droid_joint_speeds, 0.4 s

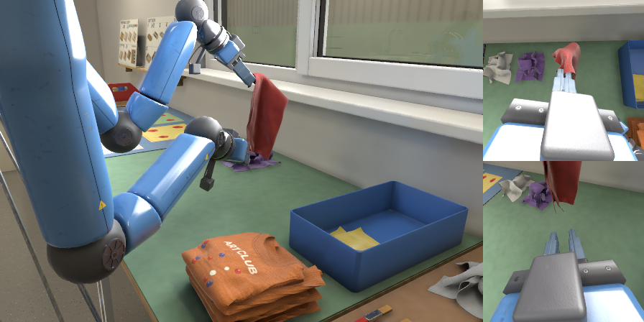R joints -32 -1 112 5 -50 -5, 527 86 911, 70 53 -48, 60 -80 -1, 23. L joints -7 25 126 -5 -107 -9, 608 172 1094, 71 0 -71, -15 -98 -16, 2. Torso joints 638. Base. Camera 41 -688 1209, 51 80 -32, 84 -54 0

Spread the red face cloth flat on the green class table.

[0.29, 0.18, -0.22, 0.85, 0.01, -0.89, 0.76, 0.00, 0.00, 0.00, 0.00, 0.00, 0.00, 0.99, 0.000, 0.000, 0.000, 0.000]
